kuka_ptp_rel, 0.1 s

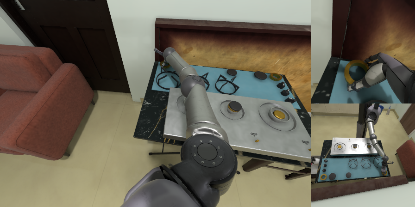R joints 69 51 113 31 -130 -47 78, 617 -573 744, 40 8 -91, 19 -98 0, 50, tips 13 -4 105, 12 79 105, 5 37 55, -8 34 50. Torso joints 632. Base. Head -40 55. Camera 107 -49 1294, 44 -37 -82, -64 -77 0

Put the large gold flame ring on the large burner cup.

PTP_REL {A1 0.06, A2 0.93, A3 2.58, A4 2.08, A5 -1.63, A6 -2.23, A7 -0.40}
GRIP(34.7)
